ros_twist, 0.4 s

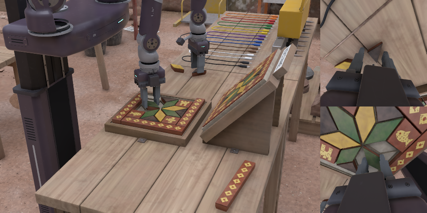R 278 20 49, 0 0 -100, -70 -71 0, 33. L 313 420 31, 0 0 -100, 69 -72 0, 49. Base. Camera 847 -1184 711, -36 81 -45, 92 39 -3

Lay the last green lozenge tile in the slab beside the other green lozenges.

right_twist: {linear: {x: 0.000, y: 0.000, z: -0.006}, angular: {x: 0.00, y: 0.00, z: 0.00}}
right_gripper: {position: 0.048}
left_twist: {linear: {x: 0.000, y: 0.000, z: -0.007}, angular: {x: -0.01, y: 0.00, z: 0.02}}
left_gripper: {position: 0.013}
cmd_vel: {linear: {x: 0.000, y: 0.000}, angular: {z: 0.000}}
